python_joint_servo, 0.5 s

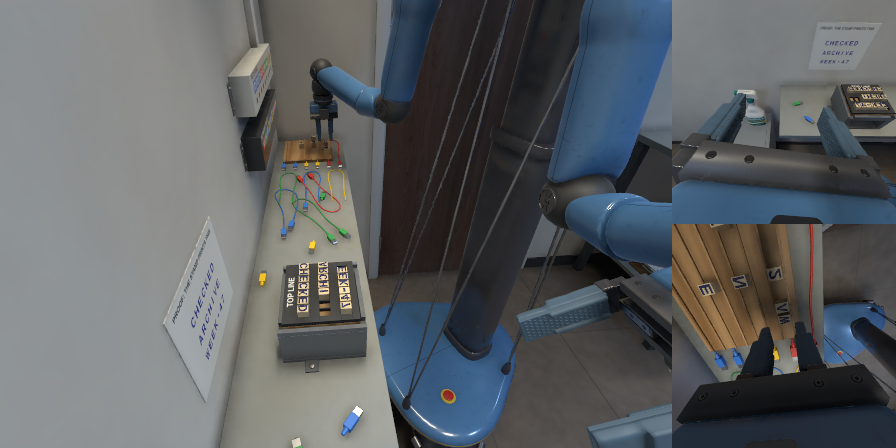R joints 76 4 101 0 -105 -144, 175 -580 79, 0 0 -100, -93 36 0, 30. L joints 67 2 119 67 -101 109, 402 455 292, 84 -33 -42, -43 -89 -16, 94. Torso joints 803. Base. Camera 620 514 552, -32 -74 -59, -91 42 -3
right.servo_j([1.318, 0.066, 1.759, 0.005, -1.828, -2.515])
right.gripper.move(0.030)
left.servo_j([1.168, 0.032, 2.076, 1.178, -1.764, 1.900])
left.gripper.move(0.094)
torso.move(0.803)
base.move(0.000, 0.000, 0.000)

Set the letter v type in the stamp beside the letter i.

right.servo_j([1.360, 0.122, 1.624, -0.005, -1.744, -2.591])
left.servo_j([1.168, 0.031, 2.077, 1.177, -1.764, 1.901])
